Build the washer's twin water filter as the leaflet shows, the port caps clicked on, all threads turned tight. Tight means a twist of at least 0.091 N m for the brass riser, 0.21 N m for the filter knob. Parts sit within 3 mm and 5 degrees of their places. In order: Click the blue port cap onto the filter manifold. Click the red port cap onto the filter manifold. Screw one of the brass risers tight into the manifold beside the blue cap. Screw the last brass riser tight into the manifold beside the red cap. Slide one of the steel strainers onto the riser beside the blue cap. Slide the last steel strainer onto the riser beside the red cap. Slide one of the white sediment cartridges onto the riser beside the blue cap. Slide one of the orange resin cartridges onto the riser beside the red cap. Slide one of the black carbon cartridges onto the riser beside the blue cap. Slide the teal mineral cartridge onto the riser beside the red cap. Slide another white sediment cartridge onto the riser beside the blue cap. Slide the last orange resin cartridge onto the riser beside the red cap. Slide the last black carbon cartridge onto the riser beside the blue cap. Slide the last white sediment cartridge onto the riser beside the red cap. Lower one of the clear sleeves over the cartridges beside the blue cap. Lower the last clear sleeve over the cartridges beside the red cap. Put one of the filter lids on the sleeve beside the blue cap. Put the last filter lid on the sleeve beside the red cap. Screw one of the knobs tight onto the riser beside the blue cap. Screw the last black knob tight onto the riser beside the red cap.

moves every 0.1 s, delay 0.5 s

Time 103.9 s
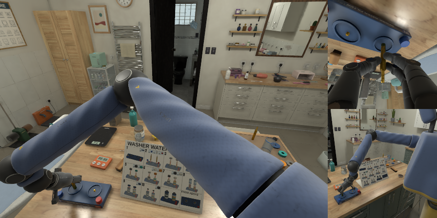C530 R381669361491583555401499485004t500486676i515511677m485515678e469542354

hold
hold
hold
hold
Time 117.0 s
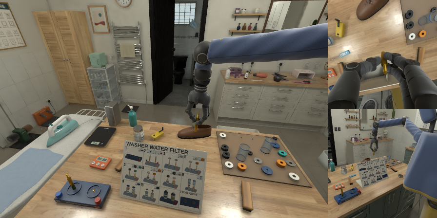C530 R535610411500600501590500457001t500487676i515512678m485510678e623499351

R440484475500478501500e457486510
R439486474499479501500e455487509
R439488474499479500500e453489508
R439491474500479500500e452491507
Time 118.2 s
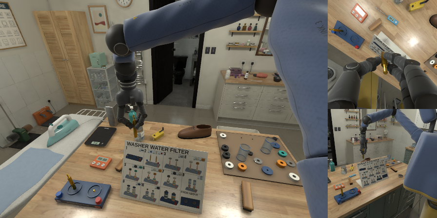C530 R458595378501600500586499551001t500487676i515512678m485510678e561477360

R455542480500483501500
R460547482500483501500
R465551485501483501500
R471556488501484501500
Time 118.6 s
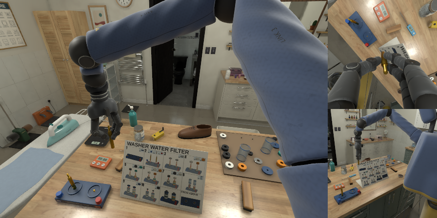C530 R431608367500600500565500576001t500487676i515512678m485510678e536483363

R477558490501485501500
R485559493501488501500e471536504
R490556495500492501500
R495545497500496501500
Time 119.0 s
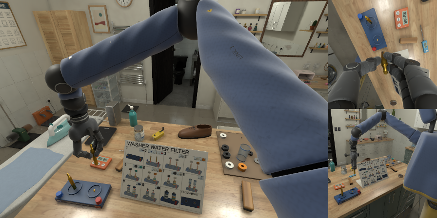C530 R416627361501600500545500589001t500487676i515512678m485510678e515495364

R499532500
R501516500
R501505499
hold
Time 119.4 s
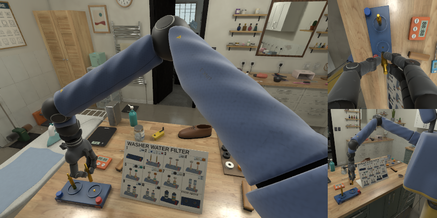C530 R408653357501600499528500596001t500487676i515512678m485510678e501510365

hold
hold
R500499499
hold
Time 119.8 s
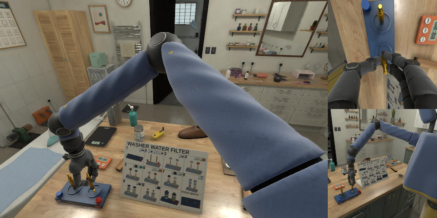C530 R408662357500600500527500596001t500487676i515512678m485510678e499516366

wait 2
R500505499502500500500
R501511500
R500511499502500499500
R499508499
R499506498
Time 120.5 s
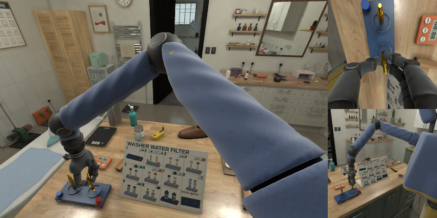C530 R408662357500600500527500596001t500487676i515512678m485510678e499516366

R500505499
hold
hold
hold
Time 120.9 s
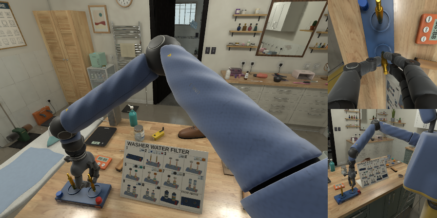C530 R408666357500600502527498596001t500487676i515512678m485510678e497519366

R500500500499512500500
R499500500499526501500
R499500500499538501500
R499500500499547500500
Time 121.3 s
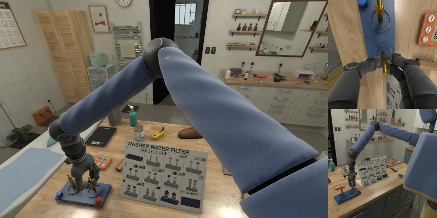C530 R408668358500600502527498596001t500487676i515512678m485510678e497520366

R499500500499551500500
R499500500500551500500
R499500501500551500500e506524506
R500500501499550500500
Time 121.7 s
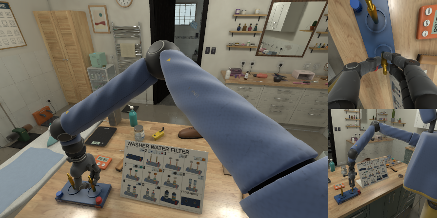C530 R408668358500600501551499586001t500487676i515511678m485509678e500525369

R500500501500550501500
R500500501500550500500
R501500501500550500500e504521503
R501500500500550500500
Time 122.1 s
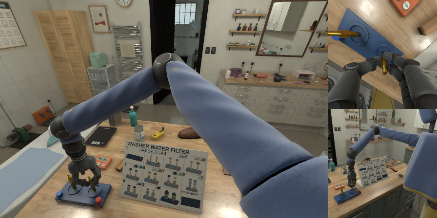C530 R407668358500600500596500527001t500487676i515511678m485509678e503535372

R502500500500550500500
R502500500500549500500
R502500500500549500500
R503500499499548500500
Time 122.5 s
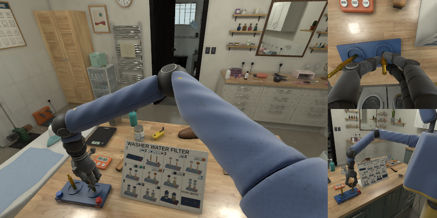C530 R407668359500600500583500445001t500487676i515511678m485509678e507545375

R503500499499547499500
R502500498500548499500e501513500
R502500498500548499500
R502500497500547500500
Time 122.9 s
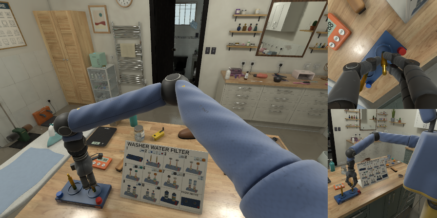C530 R408669360499600500531501405001t500487676i515511678m485509678e510554376

R502500497500546500500
R502500497500545500500e501499500
R501500497500543499500e497492499
R500500496500541499500
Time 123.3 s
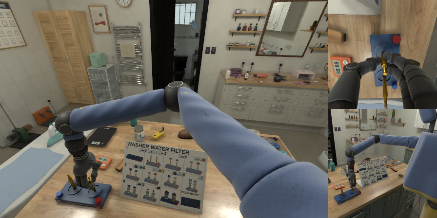C530 R408667360500600500459500409000t500487676i515511678m485509677e512558376

R500500496500541500500e502508500
R500500497500542500500e500496500
R500500497499544500500e499495500
R499500497499546500500
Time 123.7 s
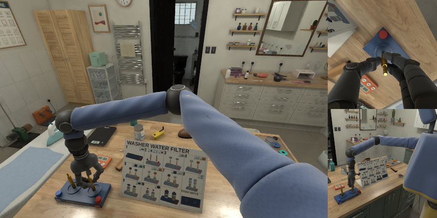C530 R409668359500600500407500464000t500488676i515511678m485511678e512561376

R498500497500541500500e496498499
R498500498500533500500e493475499
R499500498500521500500
Re497490500
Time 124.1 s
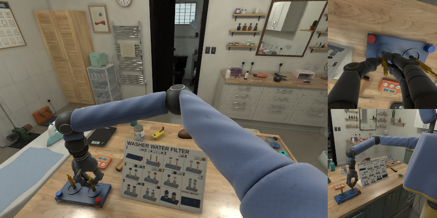C530 R409668358500600500402500519000t500488675i515511678m485510678e512561376

hold
hold
R500500499500498500500e499497500
R500500499500495500500t500504498i500497498m500497498e498491500
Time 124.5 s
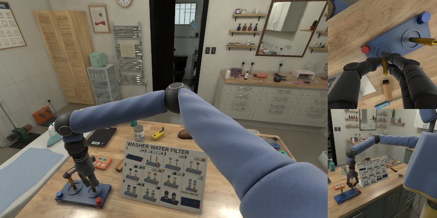C530 R409669358500600500428500569000t500488676i515511678m485510678e511557376

R500500499500485500500t500498500i500502500m500502500e496489499
R500500500500474500500t500493501i500507500m500508500
R500499500500463500500t500492501i500508500m500509500
R500499500501455500500i500507501m500509501
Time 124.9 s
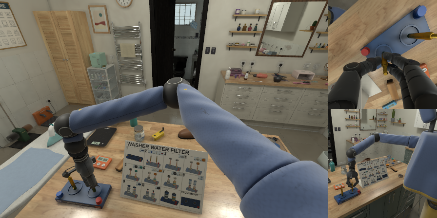C530 R409669358500600500430500571000t500488676i515511678m485510678e510554376

R500497500501453500500e494481496
R499497500500452500500i500501500m500501500
R499498500500451500500e493481495
R499498501501452500500m500499500
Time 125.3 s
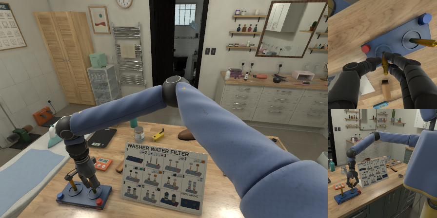C530 R409672358500600500412500548008t500484676i515515678m485514677e509552376

R498499501501452500500
R497497501500451500500e490481494
R498499500500451500500
R498499500500450500500e489479492
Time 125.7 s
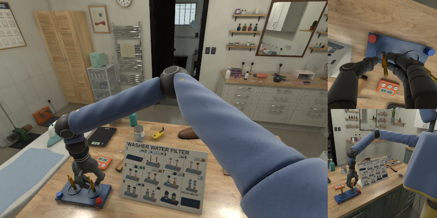C530 R409669359500600500403500478017t500480676i515520678m485520678e507539374

R498500499500450500500
R496498499501449500500
R497498498501449500500e484479488
R498499498500449500500
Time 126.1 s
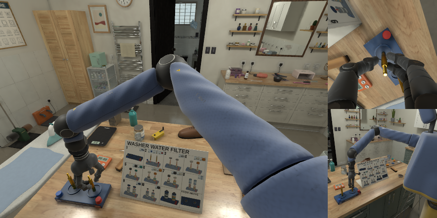C530 R409668359500600500444500417017t500480676i515519678m485519678e503530371

R497499497500449500500
R498499497500449500500e485479486
R498498497501449501500
R499498497501450501500
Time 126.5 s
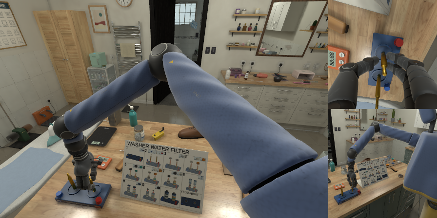C530 R408668360500600500518500402017t500480676i515519678m485519678e497520367

R499499497500450500500e483483484
R499499497500449500500
R499499497500449500500
R501499497500450500500e482484481
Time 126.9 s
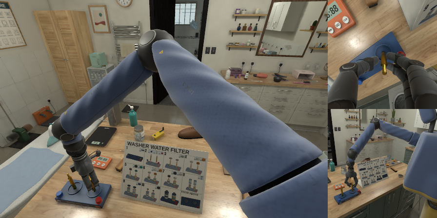C530 R407668359500600500582500443017t500480676i515519678m485519678e491510360

R501499496500449500500
R501498497501449500500
R501498498500452501500
R502499498500457500500
